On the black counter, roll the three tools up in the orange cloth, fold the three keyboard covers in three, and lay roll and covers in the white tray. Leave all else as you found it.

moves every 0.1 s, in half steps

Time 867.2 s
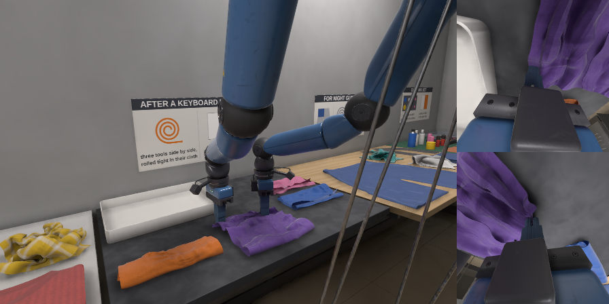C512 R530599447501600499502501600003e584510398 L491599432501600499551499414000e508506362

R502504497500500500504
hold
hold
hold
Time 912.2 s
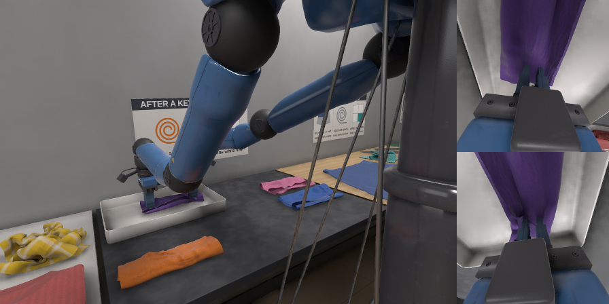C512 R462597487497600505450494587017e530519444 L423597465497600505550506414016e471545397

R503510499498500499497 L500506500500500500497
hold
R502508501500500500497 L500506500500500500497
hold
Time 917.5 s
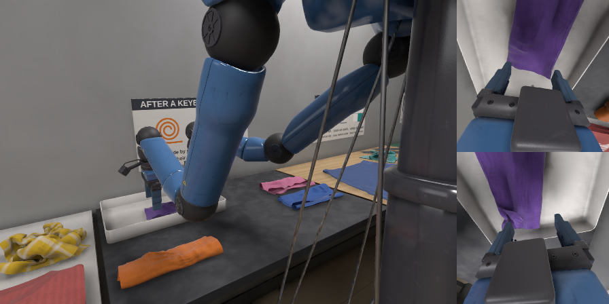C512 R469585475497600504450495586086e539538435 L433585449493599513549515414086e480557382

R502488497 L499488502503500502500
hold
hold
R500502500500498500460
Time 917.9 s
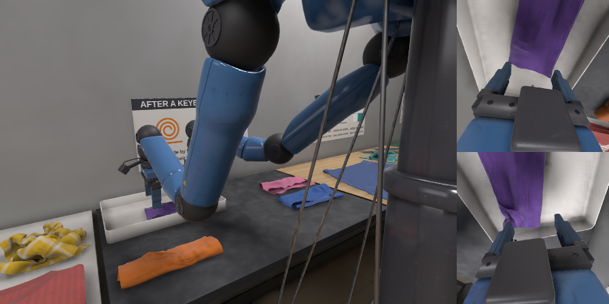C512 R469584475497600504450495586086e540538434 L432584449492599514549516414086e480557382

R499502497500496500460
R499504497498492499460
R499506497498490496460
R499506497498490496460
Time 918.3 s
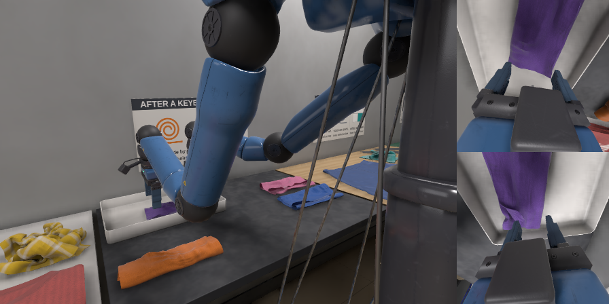C512 R469585474499600503444497583046e539537435 L432584449492599514549516414086e480557382

R499506497498490499460
R499506497498490499460
R499506497497490498465
R499506497497490498500
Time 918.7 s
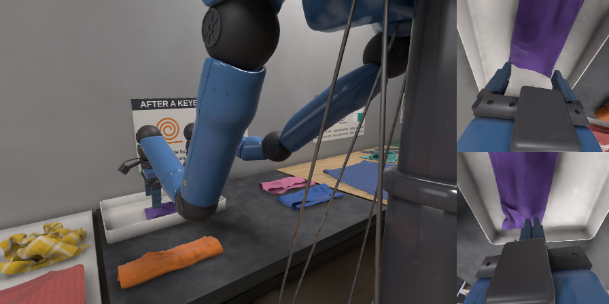C512 R468587474500600500438500579000e538536435 L432584449492599514549516414086e480557382

R499506497497490498500
R499506497497490498500
R499506497497490498500
R499508497498490499500
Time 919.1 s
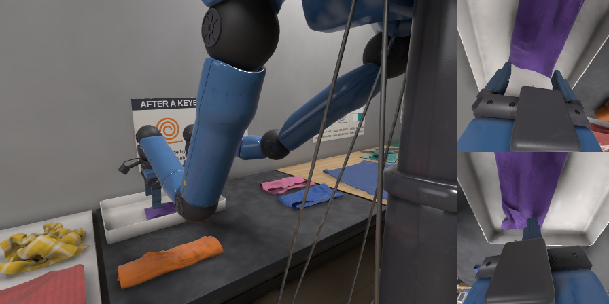C512 R468588473502600498432503573000e537535436 L432584449492599514549516414086e480557382

R499508497498492499500
R499514497498494499500
R501518498
R501522498
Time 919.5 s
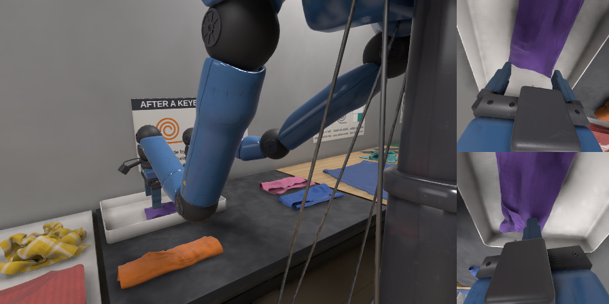C512 R468592473502600497430504571000e537535436 L432584449492599514549516414086e480557382

R503522499
R503522499
R502522497
R501516498
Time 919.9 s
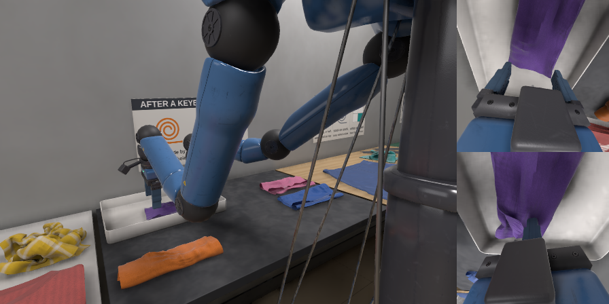C512 R469597472502600497430504571000e537535436 L432584449492599514549516414086e480557382

R500510500
R500506500
hold
hold
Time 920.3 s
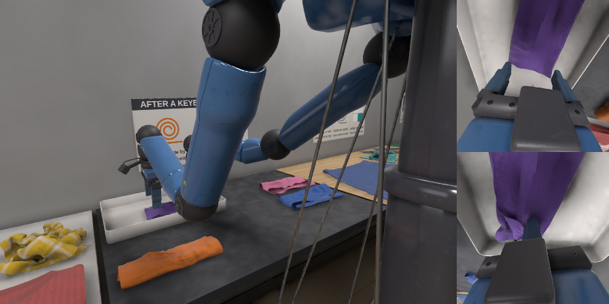C512 R468598472502600497430503571000e537535436 L432584449492599514549516414086e480557382

R503502499501500498512
R505502496501500498520
R506502494
R507502492498500499529
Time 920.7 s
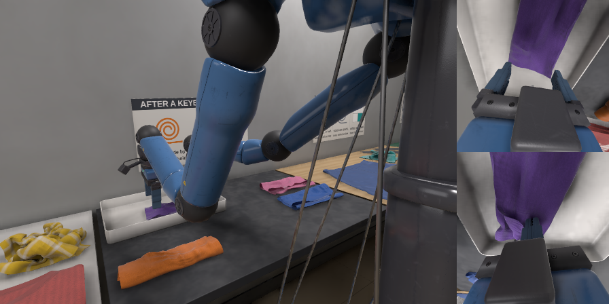C512 R469598472503600498430503571010e538536435 L432584449492599514549516414086e480557382

R509502492
R508502493500500500520
R507502492
R507502492500500500508 L500500500
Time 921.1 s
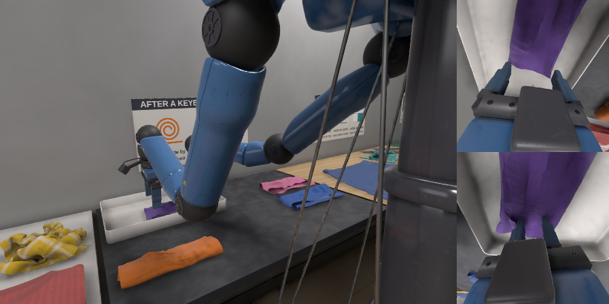C512 R471597470502600498430503571044e539538434 L432584449492599514549516414086e480557382

R508502493
R508502493498500499508
R508502493
R508502493500500500508
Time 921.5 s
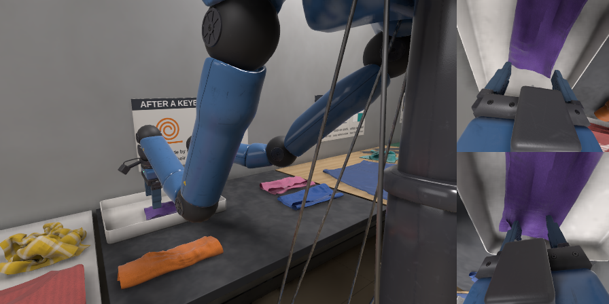C512 R472597469502600497429503571060e541540433 L432584449492599514549516414086e480557382

R509502492
R509502492498500499509
R507502492
R507502492501500498508
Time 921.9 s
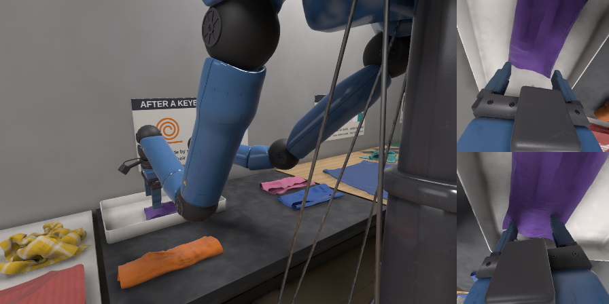C512 R473597467502600497429503571077e543542432 L433584449492599514549516414086e480557382

R508502493
R508502493498500499504
R509502492
R507502492
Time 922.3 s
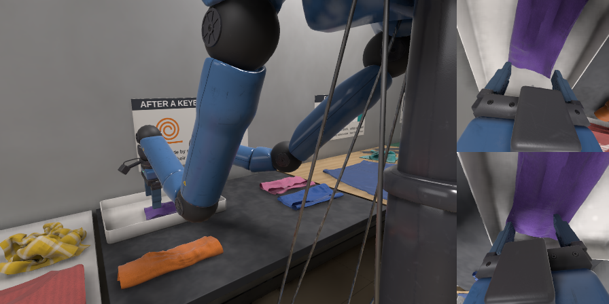C512 R475597466502600498429503571082e544544430 L432584449492599514549516414086e480557382

R506502494
R506502494
hold
hold
hold
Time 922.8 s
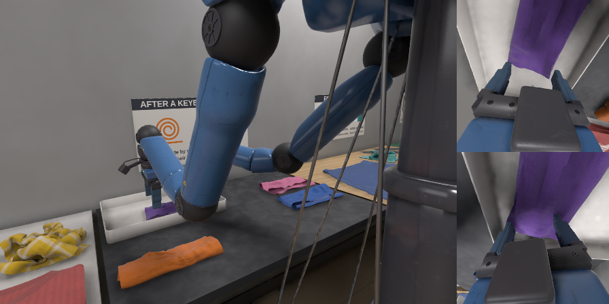C512 R476597465502600498429503571082e545545430 L432584449492599514549516414086e480557382

R501498498500500500500 L500500500500500500494
R501492498502500501500 L500498500
R500482500503500502500 L502496501502500501500
R499472502504500505500 L502496501503500502494
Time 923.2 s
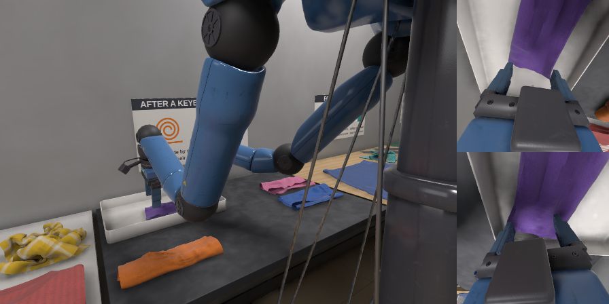C512 R476595465501600499429501571082e546546429 L433584449492599515549517414074e481557382

R500466500506500506500 L504496500503500502500
R500464500508500507500 L504496500503500502494
R505464503508502507500 L509496505503500502500
R512466507508504507472 L516494509505500503494
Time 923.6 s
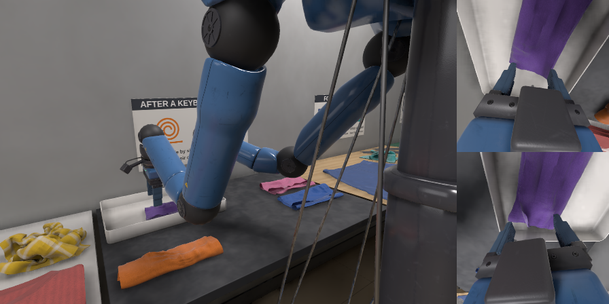C512 R476587466495600505430493571082e548548428 L434583450490598517549520415062e482558381

R526472515510508510500 L531494514505500503500
R540480523512514512500 L546496520505500503494
R554484534515518511500 L563494527507500504500
R565488540515522511500 L573494533509500505500
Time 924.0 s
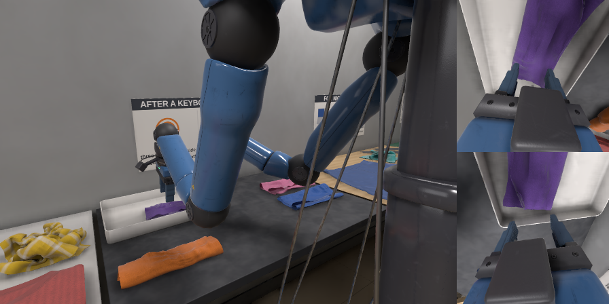C512 R486582472488598516440480577062e556554426 L446582455487597522548526416056e487560380

R567492539515520511500 L577494535507500504500
R570494539514518508500 L578496536505500503500
R575496539509514505500 L581498536503500502500
R575496539505510503500 L582498534
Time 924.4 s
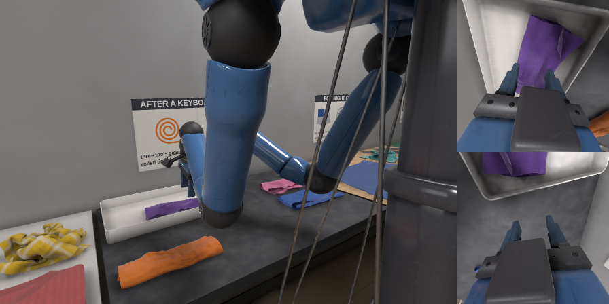C512 R502581480485595525451470582054e568560423 L463581463485595525548530417056e494561380

R577498538 L584500535
R580502537 L584502535
R582502538 L586502536499500497500
R580502537 L586500536498500496500
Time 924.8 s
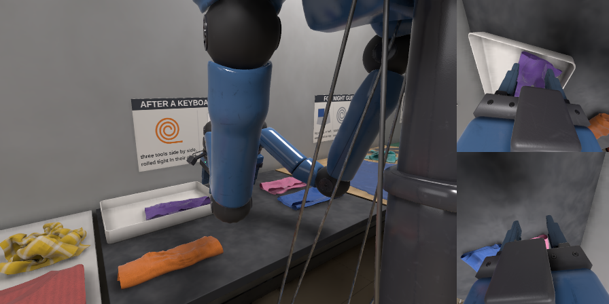C512 R520581489485595526452470583054e577563423 L482581471485596525548529417056e500560384

R580502537 L586500536
R582502538 L586500536498500499500
R580500537 L587502534498500499500
R580500537 L587500534498500499500
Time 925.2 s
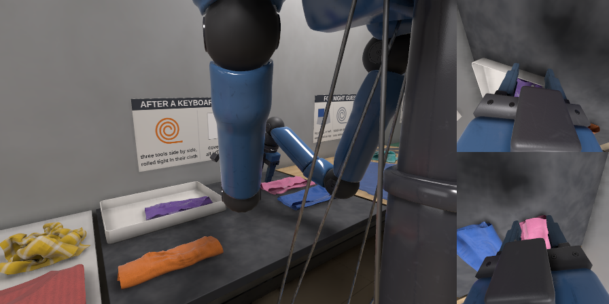C512 R538582497485595526452470583054e584564423 L502582479486596523548527417056e506557391

R580502537498500499500 L584500535
R580502537 L584502535498502496500
R580502537 L587502534
R581502536499500497500 L587502534497500498500
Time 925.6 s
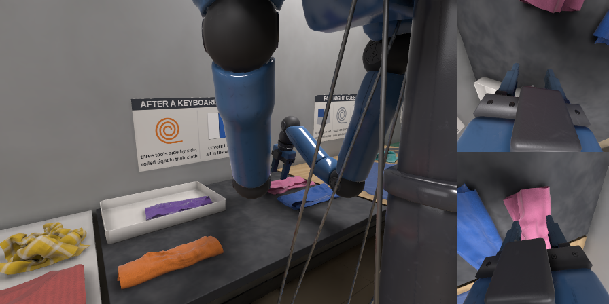C512 R556582506485596525452471583054e589564425 L521582487487597521548525416056e514551399

R584506535496500495500 L586506531495500497500
R585510533493500496500 L587508530494500494500
R584514530490502494500 L589512526491500492500
R583516528489502491500 L586516523488500493500
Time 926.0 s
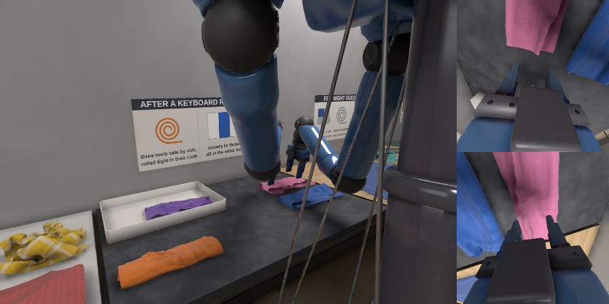C512 R575585513489598519452478585054e593563430 L540585493491599515549517415056e522542408

R576514524491500492500 L577516519488500493500
R567512520490500494500 L566512518491500492500
R548508514493500496500 L547508511494500494500
R527504509498500496500 L528504507
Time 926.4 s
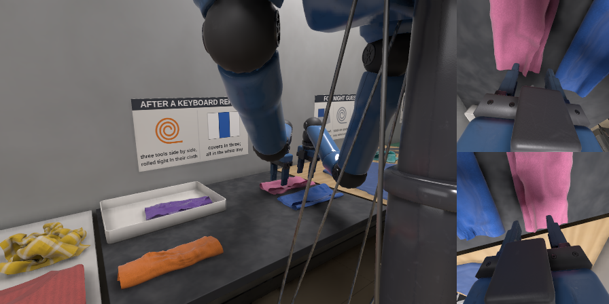C512 R588587517492599513451485586054e596561436 L553588497495600508550509414056e529531416

R512502503 L512502503498500499500
R503500499498500499500
hold
hold
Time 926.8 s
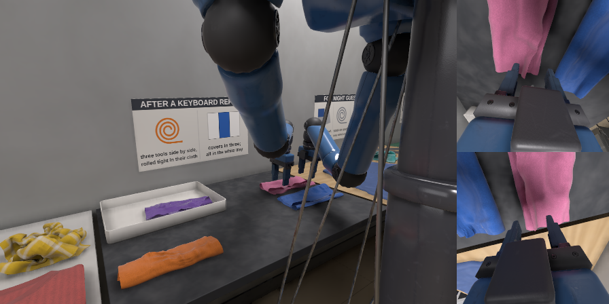C512 R589588517493599512450486586054e597561437 L554588497495600507550509414056e530530417

R498504499498500499496 L500506500498500499497
R497510498497500498500 L501510503
R497518498494500494500 L501516505499500497500
R495522497492500493500 L501522505498500496500
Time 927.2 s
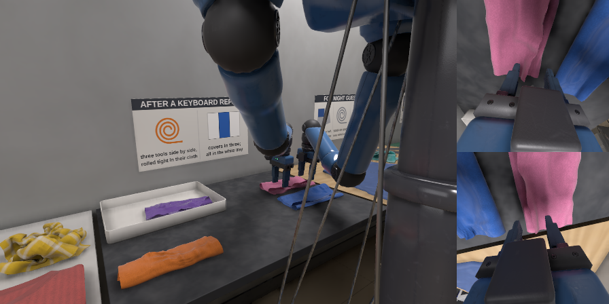C512 R588591517496600508450491586050e596561437 L554591497497600506550507414053e530528418

R495522497493500496500 L501522505497500498500
R497522498493500496500 L501522503497500498500
R498520499 L500520500
R498518499 L500518500
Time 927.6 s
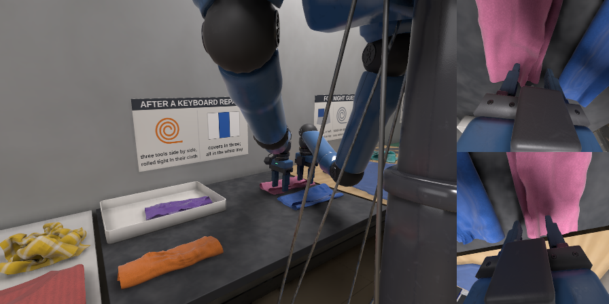C512 R588596517498600504450495587050e595560438 L554596498498600504550504414053e530524421

R499518497 L500518500500500500497
R501518498 L500516500
R500514500 L500514500
R500510500 L500510500
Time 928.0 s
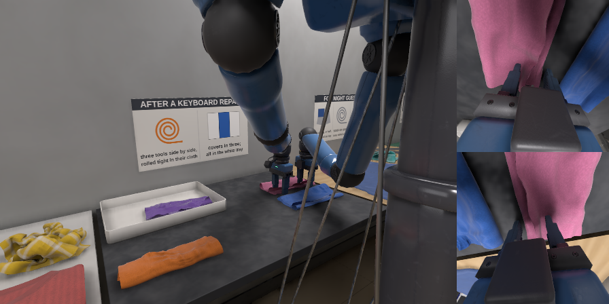C512 R588599516498600504450495586050e595561437 L554599498498600504550504414050e531521422

hold
R500504500
L500504500
hold
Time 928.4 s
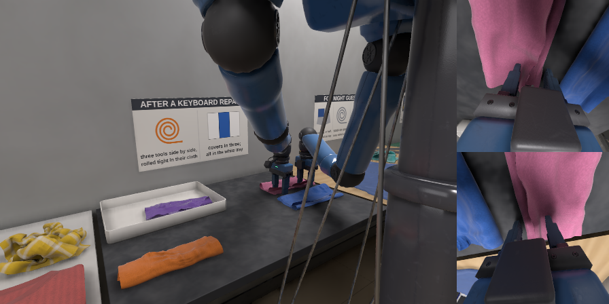C512 R588599516498600504450495586050e595561437 L554599498498600504550505414050e531521423

hold
hold
R499504502499500502497 L500504500500500500497
L499504502
R498504503500500500500 L498504503500500500497
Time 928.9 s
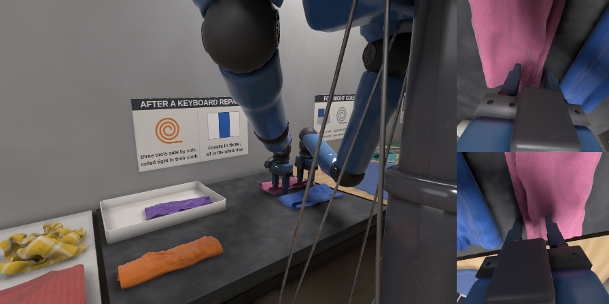C512 R588599516497600504450495587047e595561437 L554599498498600504550505414050e531521423

R496504507 L497504505
R495502509500500500497 L496504507
R496502507 L494504506498500499497
R497502505500500500497 L494504506
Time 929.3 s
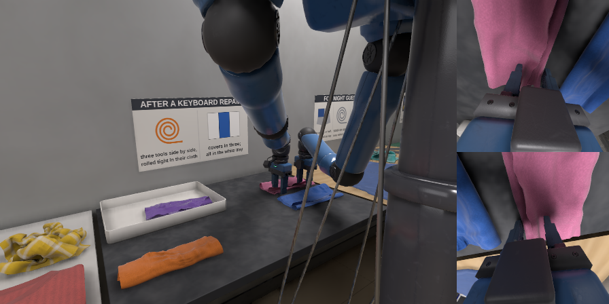C512 R587599518498600504450495586041e595560438 L554599500498600504550504414044e531517425

R497502505 L495504504500500500497
R497502505500500500497 L495504504
R497502505 L496502502500500500497e505454524
R496502507498500499497 L496502502
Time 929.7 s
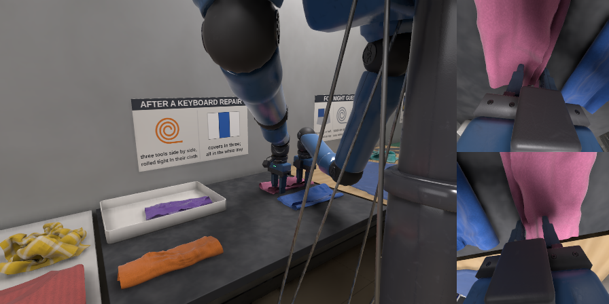C512 R586599519498600504450495586035e595560439 L553599500498600504550505414037e532510428

R496502507 L496502500498500499497
R497502505500500500497
R497502505 L498502499500500500497
R498502503500500500497
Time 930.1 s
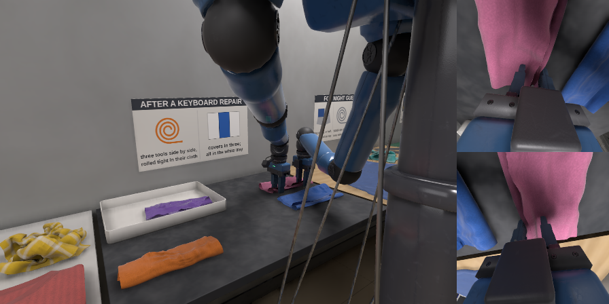C512 R585599520498600504450495586029e595559440 L553599501498600504550505413032e531509428

L500502500500500500497e499510497
R500502500500500500497
L499502497500500500497
R501502498498500499497
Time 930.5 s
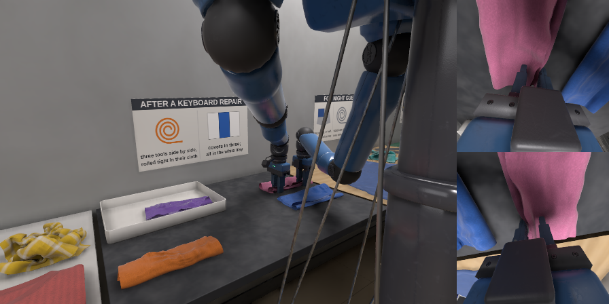C512 R585599520498600504450495586023e594559440 L552599501498600504550505413026e531509428

L501502498500500500497e500508500
R502502501500500500497
L501502498498500499497
R501502498500502500497
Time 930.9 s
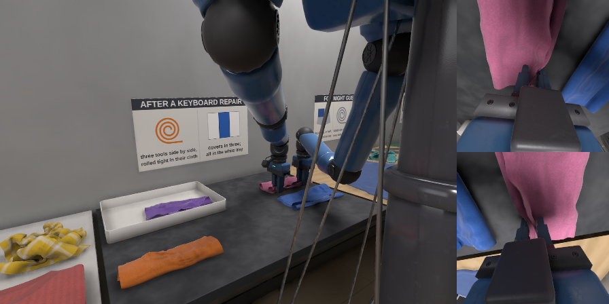C512 R585599520498600504450495586017e594559440 L552599501498600504550505413021e531510428

L501502498500500500497
R501502498498500499497
L501502498500500500497
R502502501500500500497
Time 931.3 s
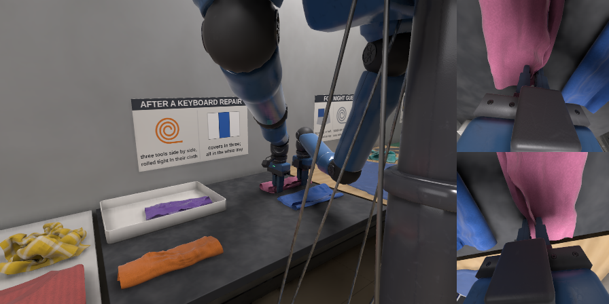C512 R585599520498600504450495587015e594559440 L552599501498600504550505413015e531510428

L501502498498500499497
R500502500500500500497
L500502500500500500497
hold
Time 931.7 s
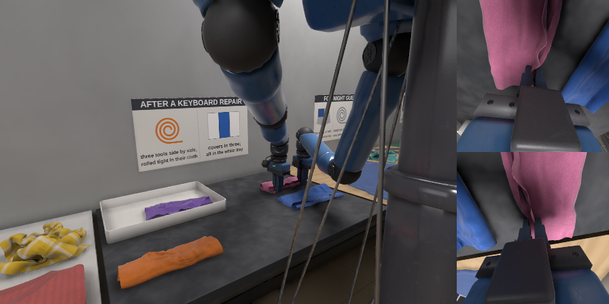C512 R585599520498600504450495587012e594559440 L552599501498600504550505413010e531510428

hold
R503500499499500502497 L501502498500500500497e499532490
L502500497e495556476
R501496498502500501500 L503498495502500501497
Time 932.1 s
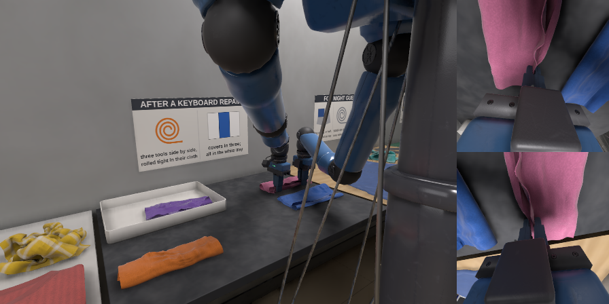C512 R586599520497600504450495587010e595559440 L553599500498600504550505413003e531516426

R501494498 L504496493
R501494498502500501497 L504494493502500501500
R501494498502500501500 L501494494502500501506
R501496498502500501497 L499496497502500501500
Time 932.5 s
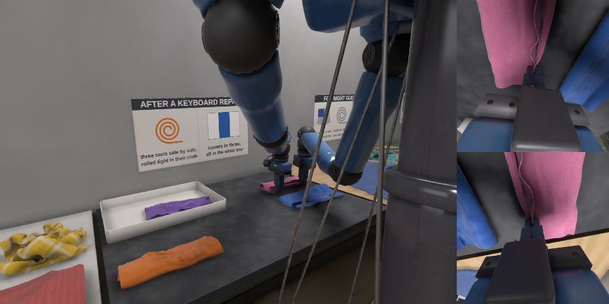C512 R586598519496600506450493586004e595560439 L553598499497600506550507413003e530523422

hold
L500500500
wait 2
R500500500500500500506
hold
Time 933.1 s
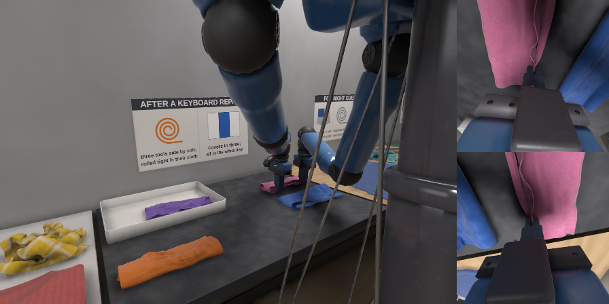C512 R586598519496600506450493586004e595560439 L553598499497600506550507413004e530524421

hold
R499490502503500502500 L499490502503500502500
R496478502507500504500 L495478504505500503500
R493462505511500504500 L491464508509500508500
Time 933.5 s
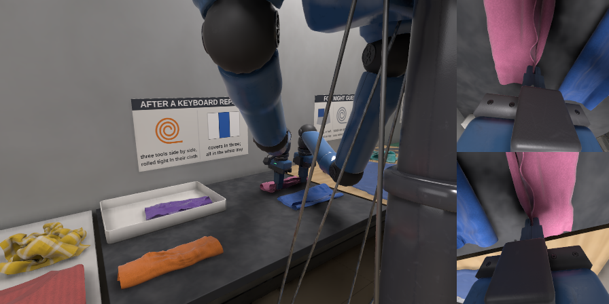C512 R585595520495600508450490586004e595560439 L553595500496600508550509414003e530526420

R488448509515500506500 L486448513515500511500
R480436511519500511500 L480434514519500511500
R474426513522500513500 L473428514522500513500
R469428510522500513500 L468430511522498513500
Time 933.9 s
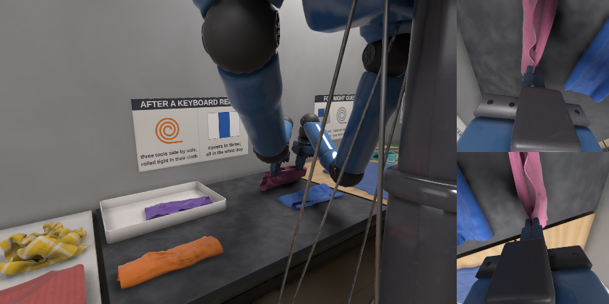C512 R580580523487596525452472583004e595561438 L547580503486596524548528417003e529533415

R461434507521500512500 L461434507521500512500
R449448500517500510500 L451446501517500510500
R441460494514500508500 L440460493513500510500
R432472486510500506500 L430474485509500508500
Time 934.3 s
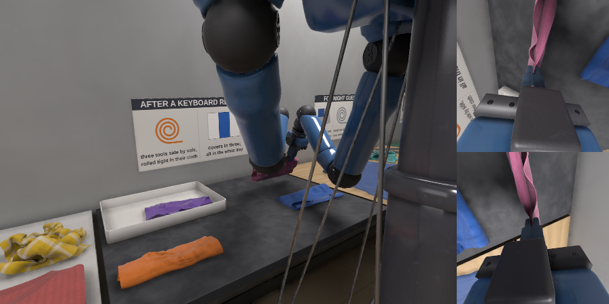C512 R571570522481592535454460579004e593561437 L538569503480592535546540421003e526539410

R426480480509500505500 L426482480509500505500
R425484477506498506500 L424484479507500504500
R425484477506498506500 L425484477507500504500
R425484477507500504500 L425484477507498504500
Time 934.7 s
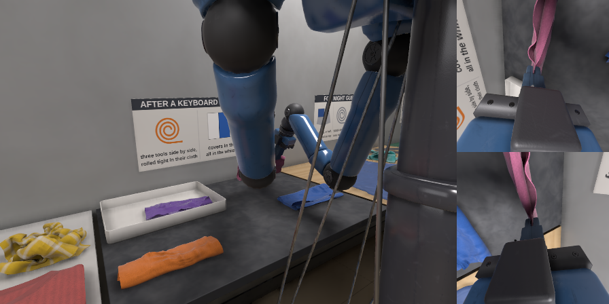C512 R552565517477588541456453576004e588562434 L519565498477588541544547424003e518547404

R424486476507500504500 L424486476504498505500
R426490473 L426490473502500504500
R427492471503500502500 L427492471503500502500
R426494468 L428496469
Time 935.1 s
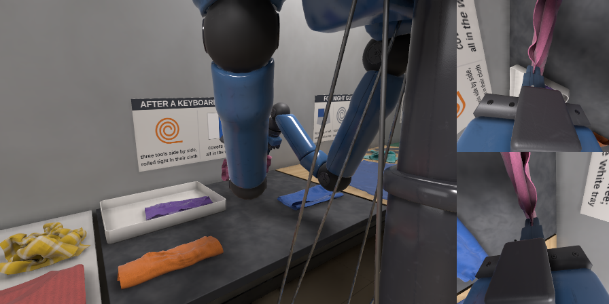C512 R535563511476586544457450575004e582562431 L502563492475587543544550425003e511552399

R427498467 L428498465
R430500466 L428500465
R428500465 L430500466
R428500465 L430500466
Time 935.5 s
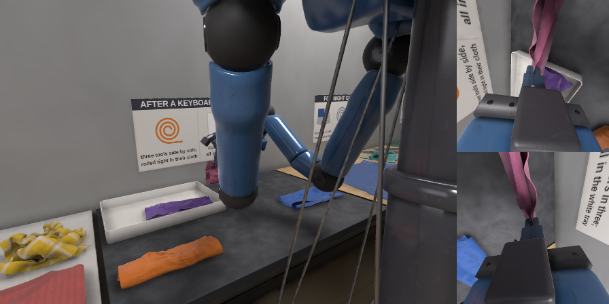C512 R519563504476586544457450575004e576561429 L486563484475587543544550425003e504556393

R428500465 L428500465
R428500465 L428500465
R428500465 L427498467
R428498465 L428498465
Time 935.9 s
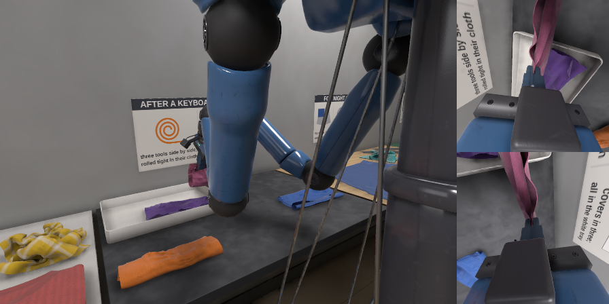C512 R505563497476586544457450575004e568559428 L472563478475587543544550425003e498558388

R430500466 L428500465
R430498466 L428500465
R428500465 L428500465
R428502465 L430502466499500502500
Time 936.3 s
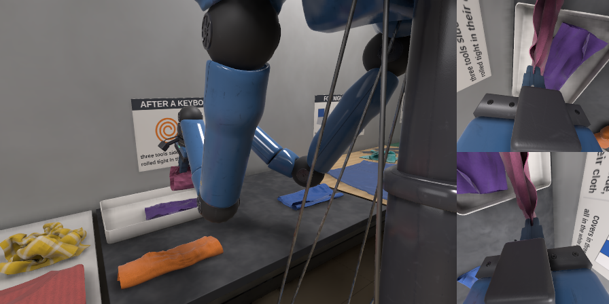C512 R489564489476586544457450575004e560555427 L456563470475587543544550425003e492559384

R430504466 L430504466
R430508466497500501500 L430508466498500499500
R431514467496500500500 L431512467
R439516469 L439514469497500501500
